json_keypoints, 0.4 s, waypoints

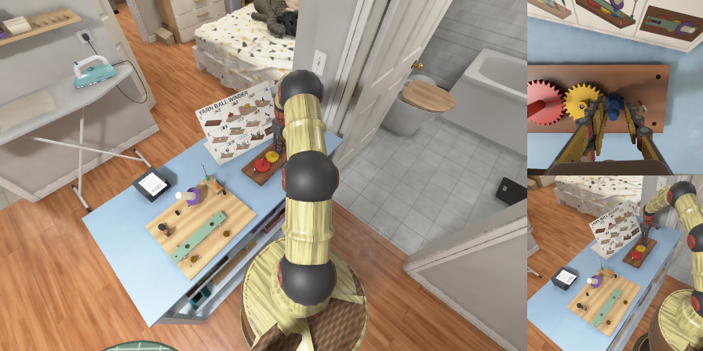R 548 -468 70, -1 1 -100, 12 -99 -1, 30. Base. Camera 31 135 967, 41 -38 -83, -68 -73 0
{"arm": {"points": [548.4, -468.6, 189.7, 544.7, -443.2, 69.9, 550.8, -492.3, 69.5]}, "base": [0.0, 0.0, 0.000]}

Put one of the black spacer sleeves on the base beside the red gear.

{"arm": {"points": [549.2, -456.0, 264.0, 545.9, -428.8, 144.1, 551.6, -482.0, 143.8]}, "base": [0.0, 0.1, 0.000]}
